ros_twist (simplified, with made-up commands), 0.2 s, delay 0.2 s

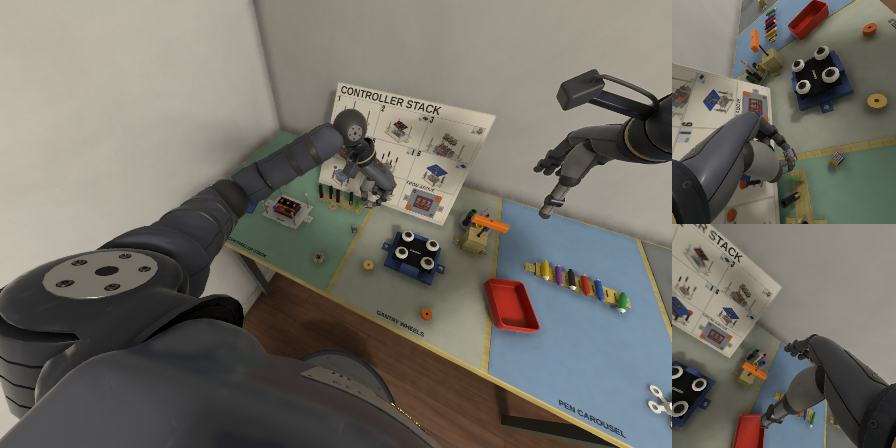R 524 -158 1093, 0 0 -100, 100 0 0, 96, tips 15 -12 123, 21 106 124, 4 106 125, -13 107 122, -28 104 102. L 541 138 891, -4 15 -99, -32 93 16, 3, tips 15 -33 124, 16 -58 125, 6 -44 67, -10 -40 60, -21 -40 54. Head 27 53. Camera 116 33 1361, 53 27 -80, 45 -89 0

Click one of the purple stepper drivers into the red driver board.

right_twist: {linear: {x: 0.000, y: 0.000, z: 0.000}, angular: {x: 0.00, y: 0.00, z: 0.00}}
right_gripper: {position: 0.096}
right_thumb: {thumb_x: 0.000, thumb_y: 0.000, thumb_z: 0.000}
right_index: {index_x: 0.000, index_y: 0.000, index_z: 0.000}
right_middle: {middle_x: 0.000, middle_y: 0.000, middle_z: 0.000}
right_ring: {ring_x: 0.000, ring_y: 0.000, ring_z: 0.000}
right_little: {little_x: 0.000, little_y: 0.000, little_z: 0.000}
left_twist: {linear: {x: -0.116, y: 0.192, z: 0.061}, angular: {x: 0.00, y: -0.03, z: 1.01}}
left_gripper: {position: 0.000}
left_thumb: {thumb_x: 0.000, thumb_y: 0.000, thumb_z: 0.000}
left_index: {index_x: 0.000, index_y: 0.000, index_z: 0.000}
left_middle: {middle_x: 0.000, middle_y: 0.000, middle_z: 0.000}
left_ring: {ring_x: 0.000, ring_y: 0.000, ring_z: 0.000}
left_little: {little_x: 0.000, little_y: 0.000, little_z: 0.000}
head: {pan: 0.00, tilt: 0.00}
